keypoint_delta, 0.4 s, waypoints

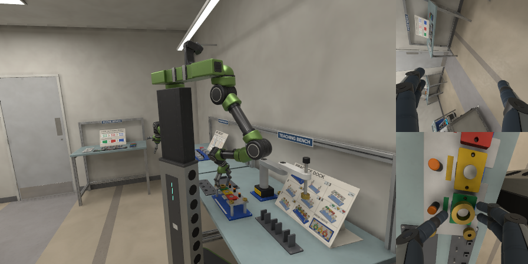R 138 586 1318, -6 100 -2, -86 -7 -50, 51, tips 0 -34 145, 12 34 147, -12 34 146. L -445 388 1824, -56 58 59, 39 82 -42, 126, tips 0 75 145, 12 -74 147, -12 -74 147. Base. Camera 1522, -1 16 99, 100 6 0

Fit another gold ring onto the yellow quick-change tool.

R501486502504500503496499498t500499500i500502500m500501500 L500500500 B500500500
